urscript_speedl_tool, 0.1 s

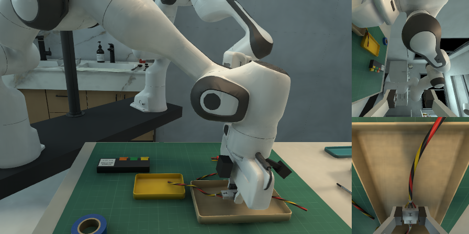R 151 336 431, -10 100 0, 9 1 -100, 23. L 136 154 688, -68 0 -73, 0 -100 1, 42. Camera 370, 2 35 94, 100 -5 0

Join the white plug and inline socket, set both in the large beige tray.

speedl(in_tool([0.003, 0.000, 0.037, 0.00, 0.00, 0.00]), a=5) # right
rq_move(254) # right
speedl(in_tool([0.000, 0.000, 0.000, 0.00, 0.00, 0.00]), a=5) # left
rq_move(120) # left
